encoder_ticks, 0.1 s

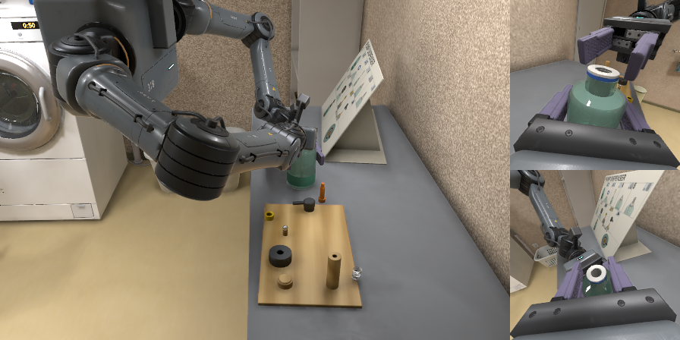R joints 82 41 -111 118 0 3 -110, 415 72 954, 10 94 -33, 99 -11 0, 47. L joints 64 56 -121 113 33 13 -124, 423 57 880, 40 -91 -7, -91 -40 0, 79. Torso joints 604. Base. Camera 486 -965 1454, -16 85 -51, 98 17 -2
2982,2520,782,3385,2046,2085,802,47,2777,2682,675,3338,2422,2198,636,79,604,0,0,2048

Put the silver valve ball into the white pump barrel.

2998,2530,790,3399,2032,2084,817,47,2777,2681,675,3338,2423,2198,636,69,604,0,0,2048
